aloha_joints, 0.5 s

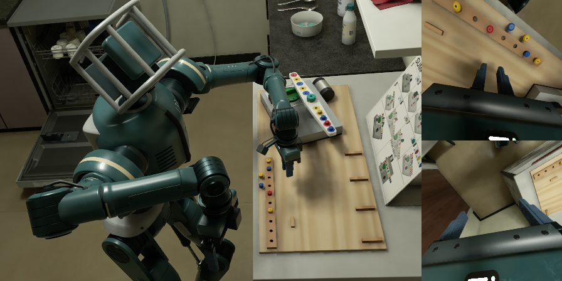R joints -17 131 33 108 -49 87 -145, 382 -292 339, 0 0 -100, 0 100 0, 110. L joints 64 50 -71 119 -105 97 -79, 387 193 86, 0 0 -100, -58 81 0, 22. Torso joints 441. Base. Camera 709 -885 1236, -35 66 -66, 92 36 -13
[1.118, 0.876, -1.232, 2.079, -1.829, 1.696, -1.383, 0.20, -0.296, 2.295, 0.583, 1.887, -0.864, 1.518, -2.522, 1.00, 0.441, 0.000, 0.000, 0.000]

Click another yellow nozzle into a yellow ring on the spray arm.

[1.091, 0.535, -1.336, 2.008, -1.952, 1.719, -1.127, 0.20, -0.296, 2.295, 0.584, 1.888, -0.863, 1.517, -2.521, 1.00, 0.441, 0.000, 0.000, 0.000]
